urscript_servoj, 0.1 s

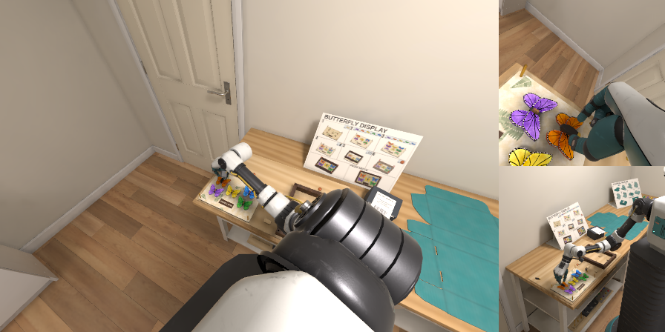R joints 11 23 91 33 -66 -19, 504 -338 71, 2 -2 -100, 95 31 2, 11, tips 15 28 125, 15 66 126, 6 43 74, -10 40 66, -21 39 59. Torso joints 439. Base. Head -46 49. Camera 46 -61 739, 46 -47 -75, -72 -70 0
servoj([0.1994, 0.3954, 1.5964, 0.5784, -1.1540, -0.3323])
rq_move(226)
set_thumb([0.015, 0.028, 0.125])
set_index([0.015, 0.066, 0.126])
set_middle([0.006, 0.043, 0.074])
set_ring([-0.010, 0.040, 0.066])
set_little([-0.021, 0.039, 0.059])
set_torso([0.439])
set_base([0.000, 0.000, 0.0000])
set_head([-0.7995, 0.8488])

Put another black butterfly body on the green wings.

servoj([0.1938, 0.4026, 1.6226, 0.5297, -1.1715, -0.2332])
rq_move(227)
set_thumb([0.015, 0.029, 0.125])
set_index([0.015, 0.065, 0.126])
set_base([0.000, 0.000, -0.0002])
